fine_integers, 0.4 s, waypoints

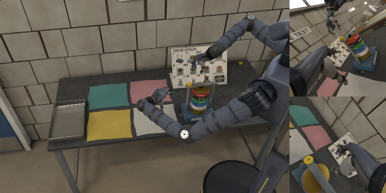R 511 -38 337, 0 0 -100, 96 -27 0, 47, tips 15 16 124, 24 78 126, 6 78 125, -10 40 66, -21 39 60. L 553 205 223, 2 -57 -82, -3 82 -58, 96, tips 15 12 123, 21 -106 124, 4 -106 125, -13 -107 122, -28 -104 102. Base. Camera -143 1088 1324, 51 -51 -69, -73 -69 -3
51098,-3822,33716,-25035,-18971,-40,4671,1485,1607,12407,2393,7754,12559,599,7801,12503,-1004,3982,6572,-2149,3924,5956,55293,20510,22327,-506,29842,-9439,9600,1505,1199,12309,2109,-10570,12422,398,-10625,12528,-1253,-10687,12156,-2812,-10441,10220,0,0,0

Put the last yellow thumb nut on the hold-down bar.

51714,-19550,33896,-26013,-17675,-18,4672,1463,1525,12488,2363,7784,12512,642,7802,12499,-1007,3987,6589,-2084,3917,5917,55265,20557,22284,-508,29844,-9443,9600,1503,1196,12309,2111,-10564,12424,397,-10617,12531,-1256,-10692,12153,-2813,-10436,10223,-2,0,1
